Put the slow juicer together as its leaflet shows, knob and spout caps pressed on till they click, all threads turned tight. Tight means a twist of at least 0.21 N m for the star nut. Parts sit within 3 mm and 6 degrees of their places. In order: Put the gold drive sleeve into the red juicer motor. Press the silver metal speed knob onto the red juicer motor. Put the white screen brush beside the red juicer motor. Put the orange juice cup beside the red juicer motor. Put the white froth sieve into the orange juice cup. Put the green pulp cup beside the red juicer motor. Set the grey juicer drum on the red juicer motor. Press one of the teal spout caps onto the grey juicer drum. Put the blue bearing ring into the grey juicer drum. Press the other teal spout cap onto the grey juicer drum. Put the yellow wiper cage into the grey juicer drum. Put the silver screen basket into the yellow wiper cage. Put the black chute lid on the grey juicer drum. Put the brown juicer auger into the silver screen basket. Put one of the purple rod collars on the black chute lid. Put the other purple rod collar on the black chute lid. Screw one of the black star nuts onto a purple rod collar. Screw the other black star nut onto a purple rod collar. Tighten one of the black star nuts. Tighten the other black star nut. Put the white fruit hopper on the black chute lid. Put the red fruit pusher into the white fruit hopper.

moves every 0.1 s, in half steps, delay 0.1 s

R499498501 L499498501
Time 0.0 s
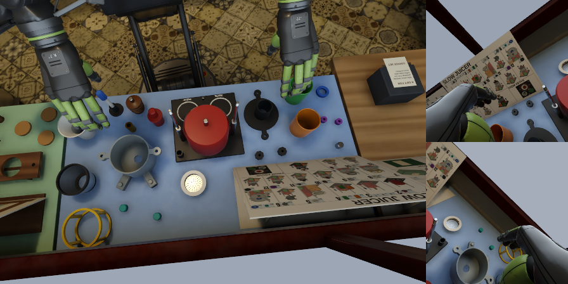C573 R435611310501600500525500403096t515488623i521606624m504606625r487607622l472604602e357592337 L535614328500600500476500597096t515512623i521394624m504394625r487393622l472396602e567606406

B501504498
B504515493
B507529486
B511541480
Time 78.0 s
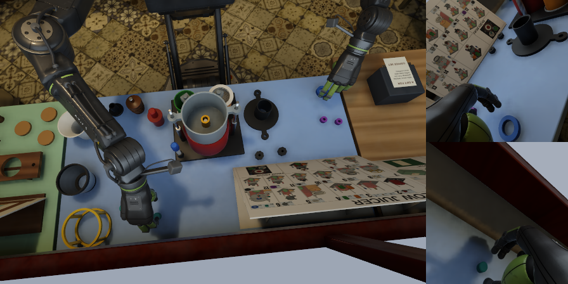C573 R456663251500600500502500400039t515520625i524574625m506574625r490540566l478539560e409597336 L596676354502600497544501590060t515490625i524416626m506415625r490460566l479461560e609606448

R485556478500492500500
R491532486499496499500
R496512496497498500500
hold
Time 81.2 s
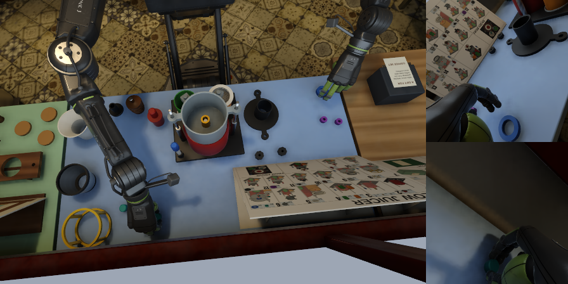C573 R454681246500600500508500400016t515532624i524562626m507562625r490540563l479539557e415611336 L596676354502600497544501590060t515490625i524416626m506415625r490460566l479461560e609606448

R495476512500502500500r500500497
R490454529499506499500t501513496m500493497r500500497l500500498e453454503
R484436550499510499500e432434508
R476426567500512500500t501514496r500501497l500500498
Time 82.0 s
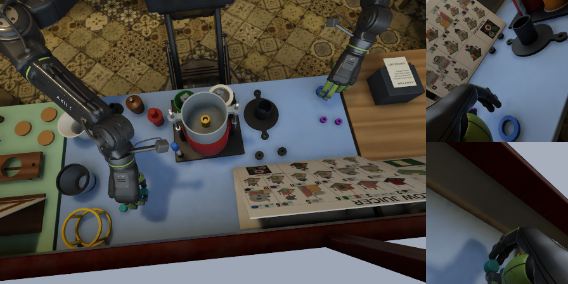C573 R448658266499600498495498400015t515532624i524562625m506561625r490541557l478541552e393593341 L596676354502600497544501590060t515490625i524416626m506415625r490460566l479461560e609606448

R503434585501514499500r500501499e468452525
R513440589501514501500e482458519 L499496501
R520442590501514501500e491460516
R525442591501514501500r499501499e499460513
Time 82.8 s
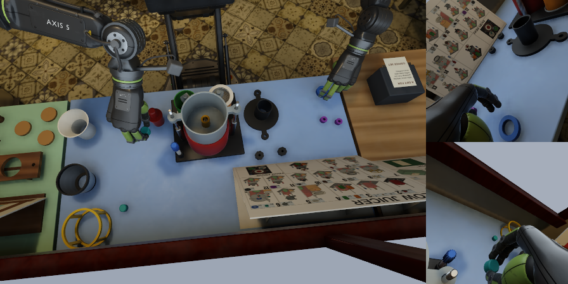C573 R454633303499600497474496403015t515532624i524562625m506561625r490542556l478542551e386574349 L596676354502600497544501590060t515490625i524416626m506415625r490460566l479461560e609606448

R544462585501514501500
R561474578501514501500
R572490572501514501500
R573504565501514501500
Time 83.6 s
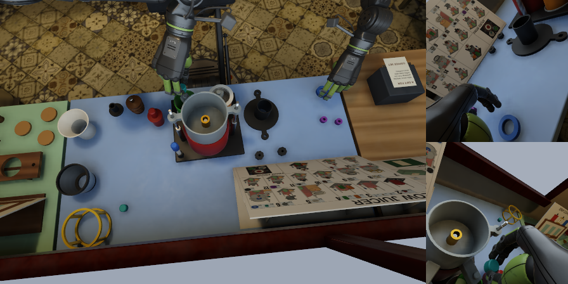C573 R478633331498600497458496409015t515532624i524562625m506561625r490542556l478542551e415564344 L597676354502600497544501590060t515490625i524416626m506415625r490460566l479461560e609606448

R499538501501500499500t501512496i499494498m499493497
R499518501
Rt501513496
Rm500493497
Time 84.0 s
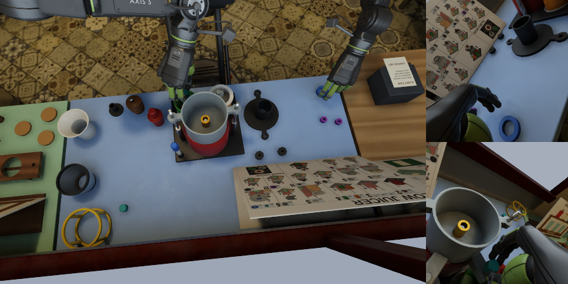C573 R478640331498600497457497410015t515531624i524562625m506561625r490543556l478542551e418569342 L596676354502600497544501590060t515490625i524416626m506415625r490460566l479461560e609606448

hold
hold
hold
R496498502
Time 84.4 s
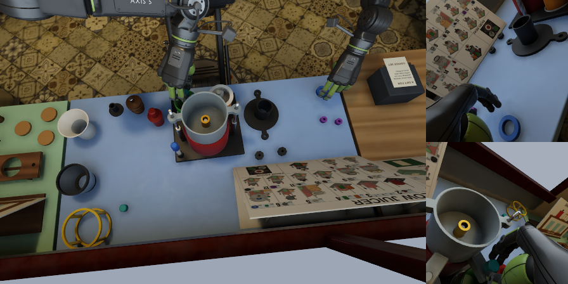C573 R478640331498600497458497410015t515531624i524562625m506561625r490543556l478542551e418569341 L596676354502600497544501590060t515490625i524416626m506415625r490460566l479461560e609606448

R494498500
hold
hold
hold
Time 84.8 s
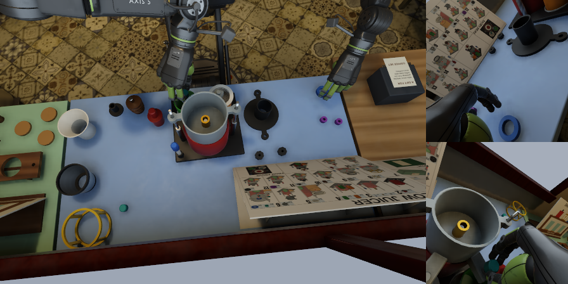C573 R478640331498600497458497410015t515531624i524562625m506561625r490543556l478542551e417569342 L596676354502600497544501590060t515490625i524416626m506415625r490460566l479461560e609606448

R499502501
R499506501
R497508503
R497508503500500497500
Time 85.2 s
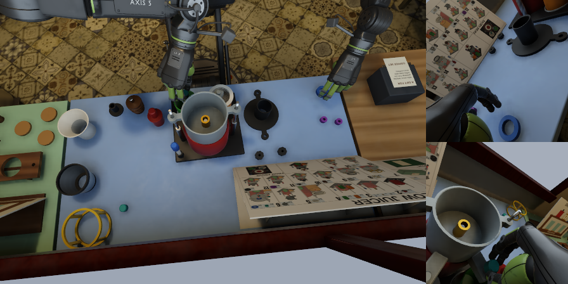C573 R478641331498600497458497410015t515531624i524562625m506561625r490543556l478542551e418569341 L596676354502600497544501590060t515490625i524416626m506415625r490460566l479461560e609606448

R499508501
R497508500
R499506501
R499504501
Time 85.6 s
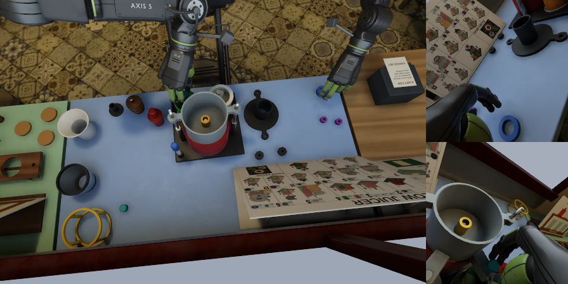C573 R478643331499600497457497410015t515531624i524562625m506561625r490543556l478542551e417571341 L596676354502600497544501590060t515490625i524416626m506415625r490460566l479461560e609606448

hold
hold
hold
Rt501517495i498492498m500490496
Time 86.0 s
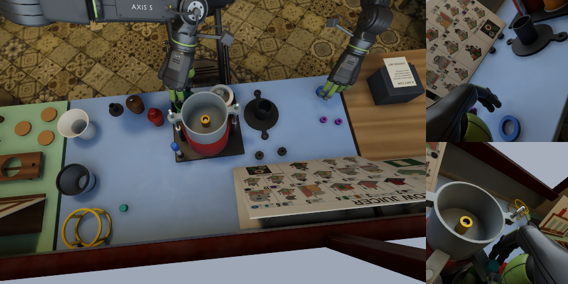C573 R478643332499600497458497410015t515531624i524562625m506561625r490543556l478542551e418571341 L596676354502600497544501590060t515490625i524416626m506415625r490460566l479461560e609606448

R497502500t502522493i498490497m500488495
R497506500
R499508501t502523492
R499510501t502526491i498488496m499487494
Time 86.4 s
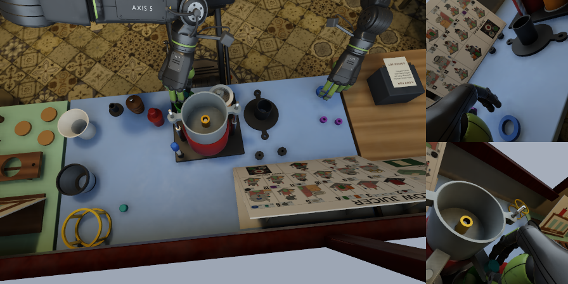C573 R478644331499600497458497410015t515531624i524561625m506561625r490543556l478542551e418571340 L596676354502600497544501590060t515490625i524416626m506415625r490460566l479461560e609606448

R497512500t503528489i498487495m499486493
R497512500t503531487i498485494m499485492
R497512500
Ri497486495
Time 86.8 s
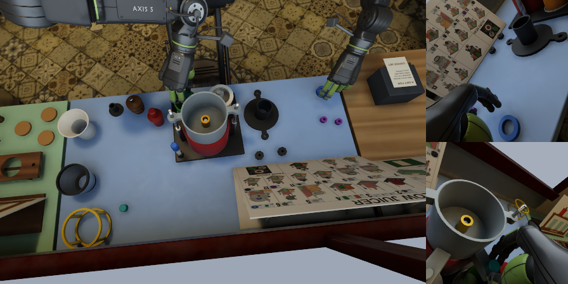C573 R478645332499600497457497410014t515532624i524560625m506560624r490543556l478542551e418572340 L596676354502600497544502590060t515490625i524416626m506415625r490460566l479461560e609606448

hold
hold
R497508500t502519494i499491497m500491496
R497504500501498501500t500503499i500498499m500498499
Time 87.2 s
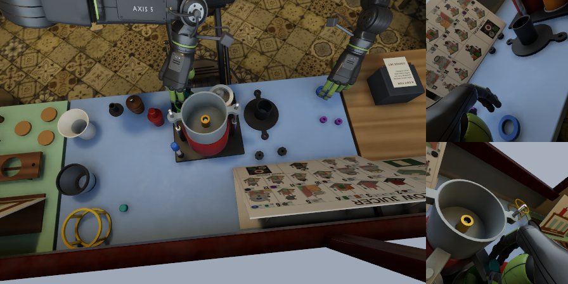C573 R478645332500600497457497410014t515532624i523561625m506560624r490543556l478542551e418572340 L596676354502600497544502590060t515490625i524416626m506415625r490460566l479461560e609606448

Rt500498500i501501500m500501500
R499504499t500496500i500504500m500503500
R499494501t500493500i500507500m500507500r500499501l500499501
R499480501500502500500i500508500m500509501r500500503l500500503
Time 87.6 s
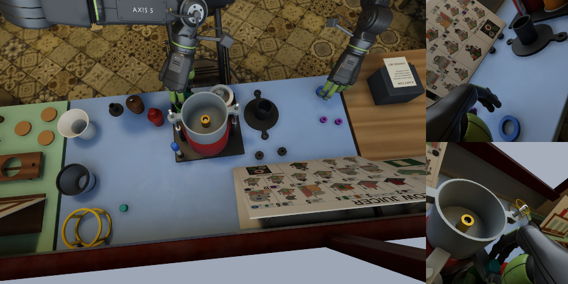C573 R478645331499600497458497409020t515528625i524563625m506562624r490543556l478542551e418572340 L596676354502600497544501590060t515490625i524416626m506415625r490460566l479461560e609606448

R499468501t500496500i500505500m500506501r500499504l500499504
R499468501t500499500r500497505l501497504
R497478500r500498506l501498505e499482507
Rt500501500r500500504l500500503
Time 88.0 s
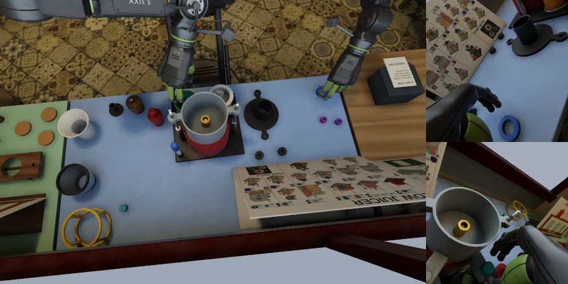C573 R478639332499600497457497410031t515523624i524570625m506570625r490541561l478540555e417570341 L596676354502600497544501590060t515490625i524416626m506415625r490460566l479461560e609606448

Rr500501503l500501503
Rr500500502l501500502
R497496503t500496500i499504500m500504500l501500501 L499500501t500496500i500504500m500505500
R492486500l501499501 L499512501
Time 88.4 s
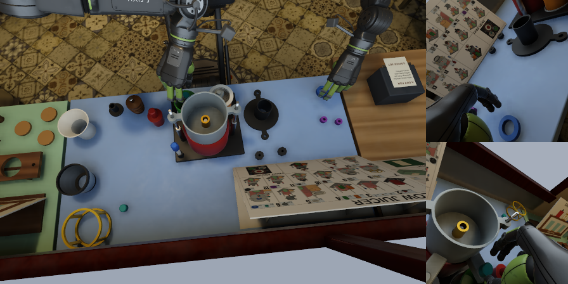C573 R478639331499600497457497410031t515524624i524570625m506570625r490541565l478540559e417568342 L596676354502600497544501590060t515490625i524416626m506415625r490460566l479461560e609605448

R483474495500496500500t500496500 L499526501t500496500i500505500m500505500
R458470483500490503500r500500501 L497528500t500496500i500505500m500505500
R434474471500486506500 L497522500t500496500i500505500m500505500
R417482464500482506500 L497510503t500496500i500506500m500505500
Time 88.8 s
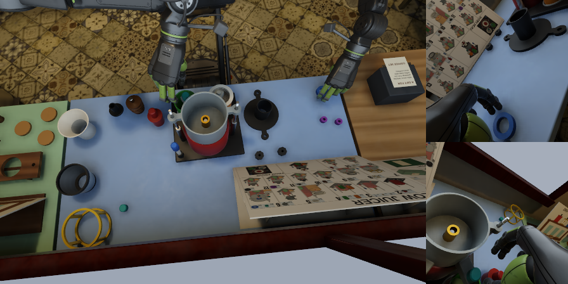C573 R472634329497600497462496408039t515520624i523574625m506574625r490540566l479539560e411566344 L597681354502600497544501590049t515485625i524422626m506422625r490460566l479461560e610605446

R411490461500478506500 Lt500496500i500506500m500505500
R415500454500478506500e404518536 Lt500496500i500506500m500505500
R424510446502478507500e419522534 Lt500496500i500506500m500505500
R437522436500478508500e436530525 L500498500t499500500i500502500m500505500
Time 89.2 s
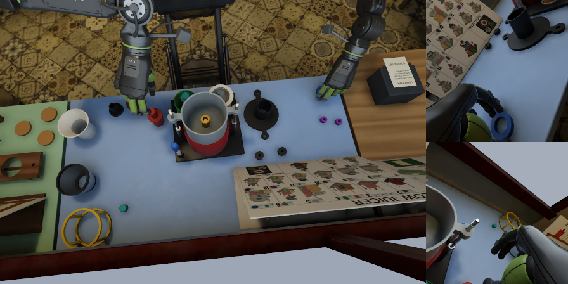C573 R453633319493600497477496403039t515520624i523574625m506574625r490540566l479539560e389569350 L596682354502600497544501590039t515482625i524429626m506428626r490460566l479461560e610605446

R442532427499478507500e451536517 Lt500496499i500503499m500501499
R446538423499478507500 Lt501488498i499505499m500503499r500500498l500500498
R447540421500478506500 Lt502481496i499508498m500506498r500500497l500500497
R446542423500478506500 Lt502481496i499509498m500507498
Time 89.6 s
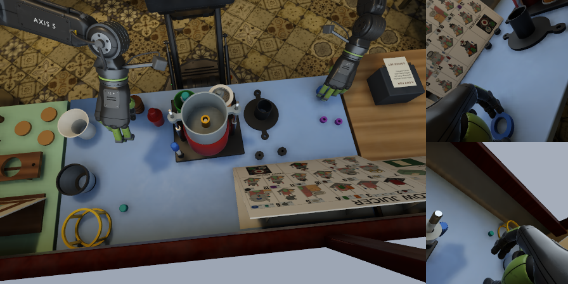C573 R441640303488599496494495400039t515520624i523574625m506574625r490540566l479539560e377576355 L597682354502600497544501590037t515481624i524430626m506429625r490460565l479461559e610605445

R446540423499478507500 Lt501482496i499511497m500509497r500500497l501500497
R450540424499478507500e492522500 Lr500500497
R455542422500478506500 Ll501499498
R469548422500478506500 Lr500500497l500500498
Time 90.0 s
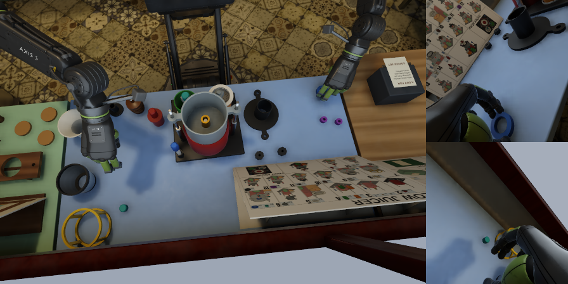C573 R430649285483598495511496401039t515520624i523574625m506574625r490540566l479539560e373583356 L597682354502600497544501590035t515480624i524430625m506430625r490460562l479461555e610605445

R481556423500478506500
R493560422497478506500 Lr500500497l500500498
R498562422497478506500e547532461
R501562422500478506500e556534460
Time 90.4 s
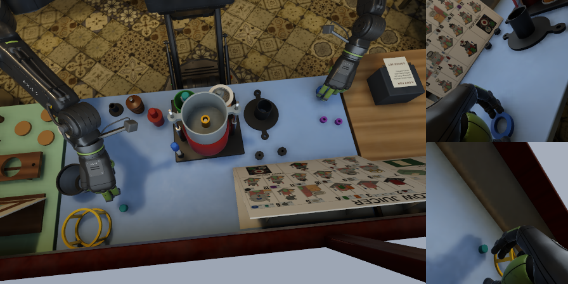C573 R426662268479598492527498404039t515520624i523574625m506574625r490540566l479539560e378589350 L597682354502600497544501590035t515480624i524430625m506430625r491460559l479461553e610605445

R501558428499480504500e558540461 Lr499499498l500499499
R503548443499484504500e547542473
R503530462499488501500e535534480
R502514480
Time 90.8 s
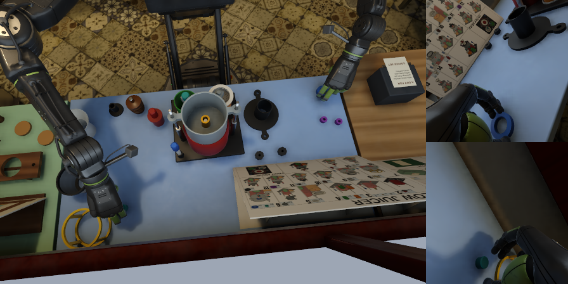C573 R426673254477597490540500408039t515520624i523574625m506574625r490540566l479539560e389597343 L597682354502600497544501590035t515480624i524430625m506430625r490459557l479459552e610605446

Lt502482497r500498499l500499499
hold
hold
hold
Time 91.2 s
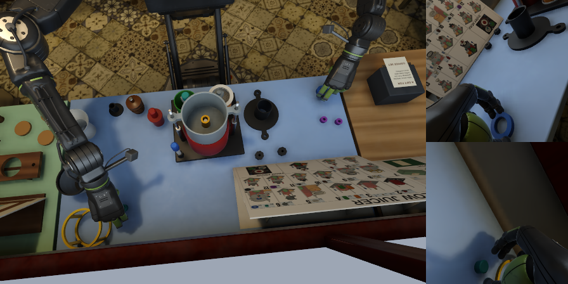C573 R426674253477597489542500409039t515520624i523574625m506574625r490540566l479539560e391600341 L597682354502600497544501590035t515480625i524431625m506430625r490458556l478459551e610605446

hold
R501500501
hold
hold
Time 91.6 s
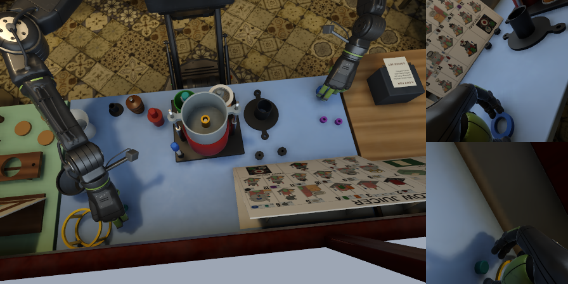C573 R427675252477597489542500409039t515520624i523574625m506574625r490540566l479539560e391600341 L597682354502600497544501590035t515480625i524431625m506430625r490458556l478458551e610605446

hold
R499512501t500506500i500496500m500496500
R499526501
R497530503m500496500
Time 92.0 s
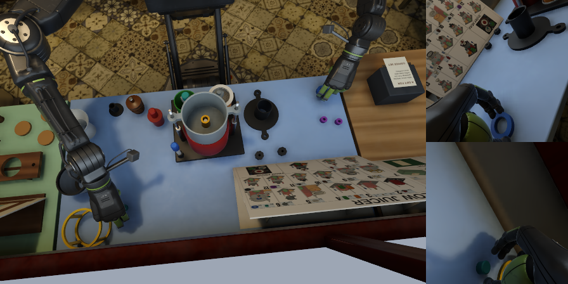C573 R427677252477597489541500409035t515522624i523572625m506572625r490540566l479539560e392600341 L597682354502600497544501590035t515480625i524431625m506430625r490458556l478458551e610605446

R497524503t500505500i500496500m500496500
R499512501499500501500t500504500i500496500m500496500
R499502501t500504500i500496500m500496500 Lt502481496i498510498r500499500
Rt500504500i500496500m500496500
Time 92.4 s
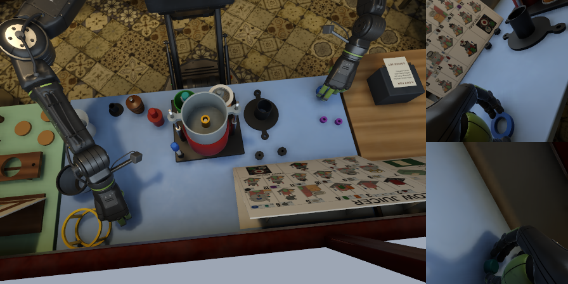C573 R427681253477597489542500409024t515528624i523567625m506567625r490540566l479539560e393603341 L597682354502600497544501590035t515480625i524431625m506430625r490458556l478458551e610605446

Rt500504500i500496500m500496500
Rt500504500i500496500m500496500
Rt500499500i500501500m500498500
Rt500507498i500498499m500498499r500500499l500500499
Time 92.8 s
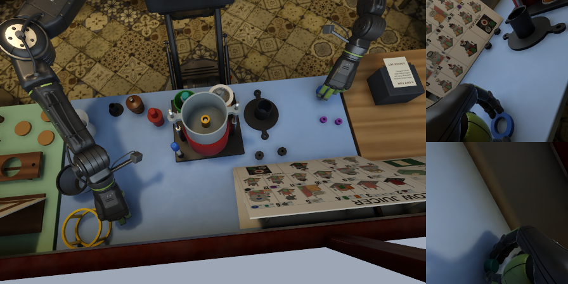C573 R427681253477597489541500409018t515530625i523564625m506563625r490540566l479539560e393603341 L597682354502600497544501590035t515480625i524430626m506430625r490457556l478458551e610605446

Rt501514496i499495499m500495498r500500497l500500497
Rt502519494i499492498m500493497l501500497
Rt501516495r500500497
R499496501t501516494i499491497m500491496r500500497l501501497
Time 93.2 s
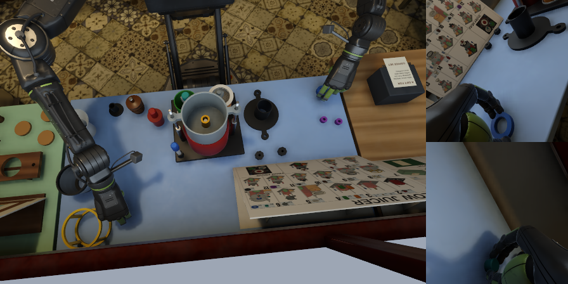C573 R427681253477597489541500409016t515533624i523564625m506563625r490540564l479539557e393603341 L597682354502600497544501590035t515480625i524430626m506430625r490457556l478458551e610605446

R499486501
R499470501t501516495r500500497
R503444503500498500500r500500497l500500498
R512422505500496500500e490458505
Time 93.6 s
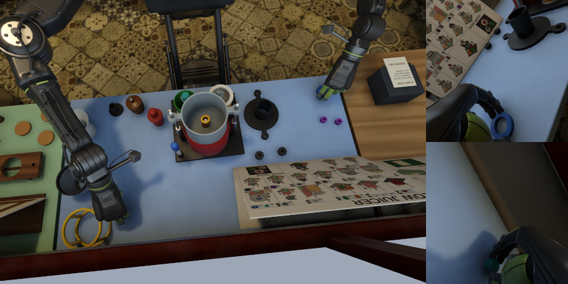C573 R427677253476597489541500409015t515533624i524563625m507563625r490540560l479540555e392602341 L597682354502600497544501590035t515480625i524430626m506430625r490457556l478458551e610605446

R532416513501488499500m499492497r500501497l500500498e492452506 Le501504501
R552420521501480499500e497456506
R569428528500474500500
R576428530500472500500r500501499l500501499
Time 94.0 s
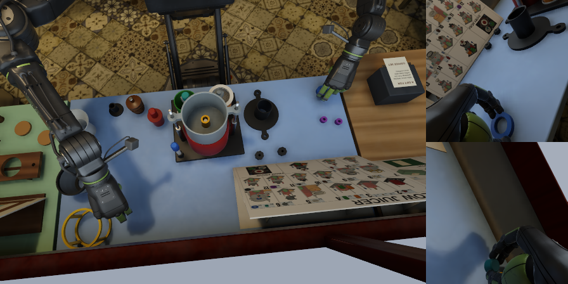C573 R435660256478597486551500414015t515533624i524563625m506563625r490541557l479540552e390593342 L597682354502600497544501590035t516480625i524430626m506430625r490457556l478458551e610606446

R578434531500472500500
R578434531500472500500
R575438540501472499500r499501499l500501499e513472501
R573442551501472499500e511468502
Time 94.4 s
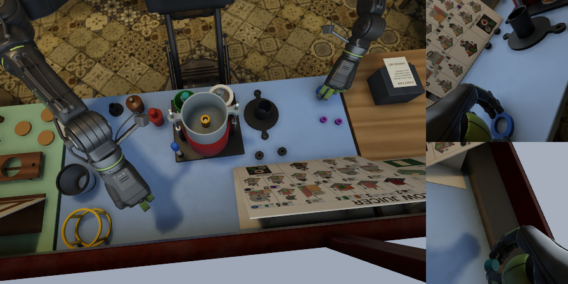C573 R453645262481596482568500427015t515533624i524563625m506563625r490542557l478541552e392586343 L597682354502600497544501590035t516480625i524430626m506430625r490457556l478458551e610606446

R568448563500472497500e502470507
R564454573501472499500
R562456574500470500500
R564456575500470500500
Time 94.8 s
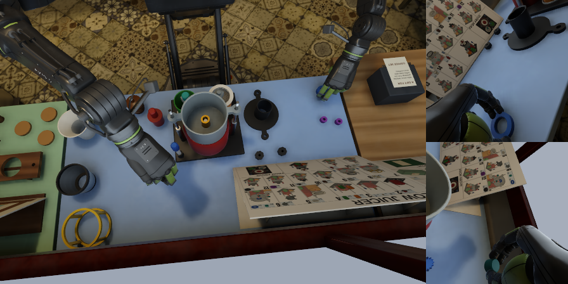C573 R468635276486597478582499443015t515533624i524563625m506563625r490542556l478542551e393580344 L597682354502600497544501590035t516480625i524430626m506430625r490457556l478458551e610606446

R564456575501472499500
R565454574501472499500e516472504
R562456574500472500500
R561458575500472500500
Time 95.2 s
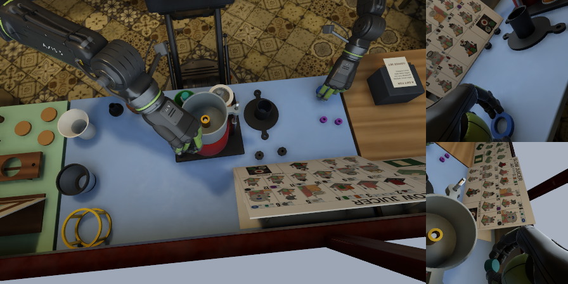C573 R483625292491597475593499463015t515533624i524563625m506563625r490542556l478542551e395575345 L597682354502600497544501590035t516480625i524430626m506430625r490457556l478458551e610606446

R555464579501472499500
R550470584501472499500
R536484593501470499500e507486504
R528494602501470499500
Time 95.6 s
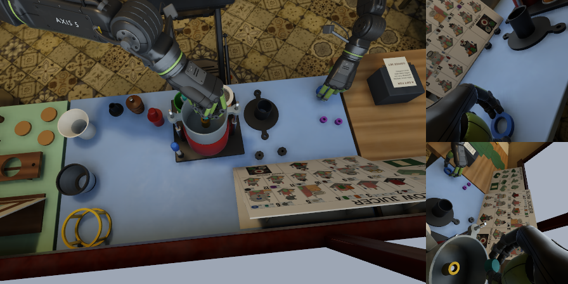C573 R495619309496597474599499483015t515533624i524563625m506563625r490542556l478542551e399571345 L597682354502600497544501590035t516480625i524430626m506430625r490457556l478458551e610606446

R524500604500472500500 Lm500507498
R522508597500474500500
R516532574501480499500e507502495
R509556549501486499500
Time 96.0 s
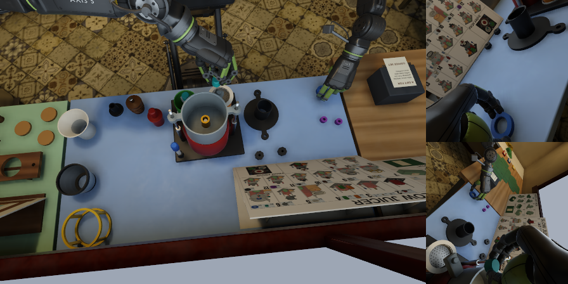C573 R500620331502596474600499504015t515533624i524563625m506563625r490542556l478542551e399569345 L597682354502600497544501590035t516480625i524430626m506430625r490457556l478458551e610606446

R502576524
R499586507 L497498500
R499568501
R499542501
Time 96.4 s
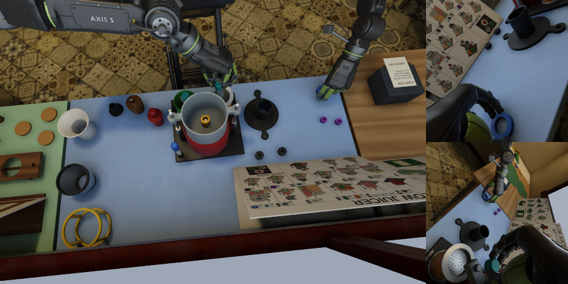C573 R501637335503597474600499508015t515533624i524563625m506563625r490542556l478542551e401574343 L597682354502600497544501590035t516480625i524430626m506430625r490457556l478458551e610605446

R499516501
Re503496500
hold
R497498500
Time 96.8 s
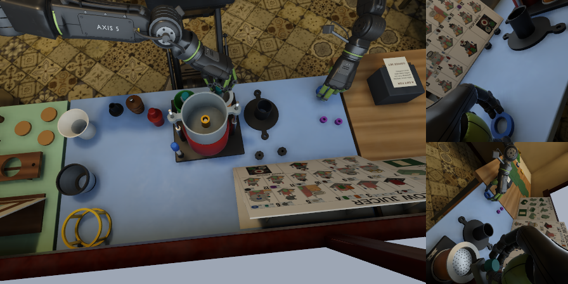C573 R502640335503597474600499508015t515533624i524563625m506563625r490542556l478542551e401577342 L597682354502600497544501590035t516480625i524430626m506430625r490457556l478458551e610605446

hold
R496502499506500500500
R496504499510498501500
R496506499
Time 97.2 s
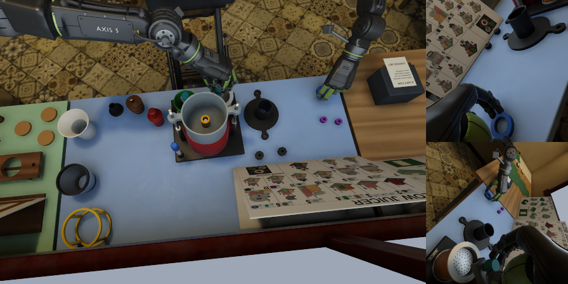C573 R501641335503597477600499508015t515533624i524563625m506563625r490542556l478542551e401577341 L597682354502600497544501590035t516480625i524430626m506430625r490457556l478458551e610605446

R496508499503500500500
R496508502
R499508501
hold
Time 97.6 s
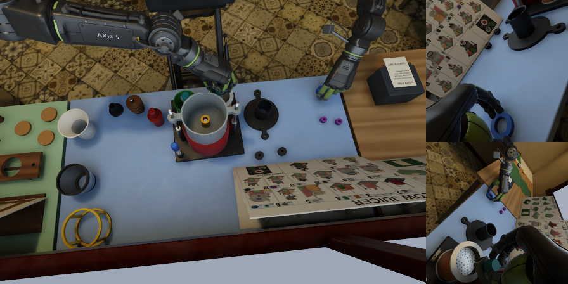C573 R501643335503598479600499509015t515533624i524563625m506563625r490542556l478542551e401579341 L597682354502600497544501590035t516480625i524430626m506430625r490457556l478458551e610605446

hold
R496498502
hold
Rt501518494i498490497m500490497r500501500
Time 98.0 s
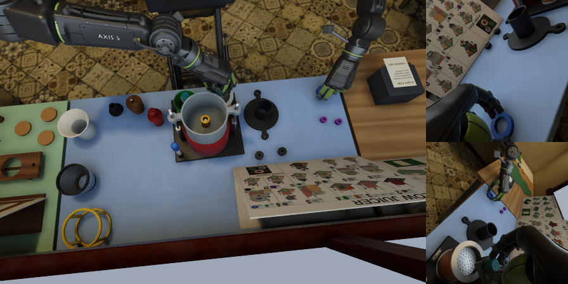C573 R501644335503598479600499509015t515533624i524563625m506563625r490542556l478542551e401580341 L597682354502600497544501590035t516480625i524430626m506430625r490457556l478458551e610605446

R499502501t503528489i498485495m500486494
R499504501t503529488m500485494
R499508501t503529487i497485494m500485493
R497510500
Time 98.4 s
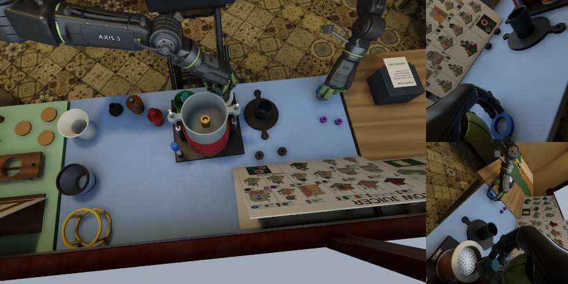C573 R501644335503598479600499508014t515533624i525562625m506563625r490543556l478542551e401580341 L597682354502600497544501590035t516480625i524430626m506430625r490457556l478458551e610605446

R497512500
R497512500 Lt500481495
R497512500
hold
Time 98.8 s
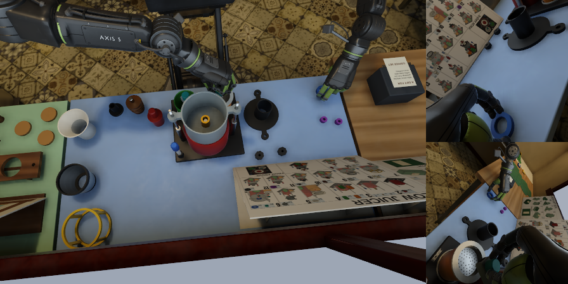C573 R501645335504598479600498508014t515533624i523562624m506563625r490543556l478542551e401581340 L597682354502600497544501590035t515480624i524430626m506430625r490457556l478458551e610605446

hold
R496508499t502517495i499492498m499492497
R496506499501498501500t500502500i500499500m500499500
Rt500498500i500502500m500502500 Lt502482496
